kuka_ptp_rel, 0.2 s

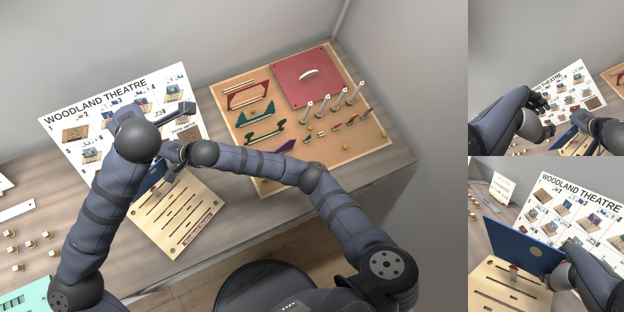R joints 53 15 -50 88 39 -71 45, 617 29 114, -5 34 -94, 97 23 3, 0, tips 15 41 124, 24 54 125, 6 53 125, -10 43 56, -22 41 51. L joints 98 13 -62 79 58 -103 55, 610 26 385, 0 0 -100, -100 0 0, 30, tips 15 -24 124, 21 -69 126, 4 -69 125, -12 -70 122, -27 -72 109. Torso joints 724. Base. Camera 249 28 1083, 28 -19 -94, -56 -83 0

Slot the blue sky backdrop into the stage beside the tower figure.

R: PTP_REL {A1 -1.74, A2 0.35, A3 -1.42, A4 -2.77, A5 1.84, A6 5.16, A7 -3.13}
L: PTP_REL {A1 -0.12, A2 0.09, A3 -0.02, A4 0.18, A5 -0.03, A6 0.04, A7 0.08}
L: GRIP(29.2)
SET_torso({t1 1.0})
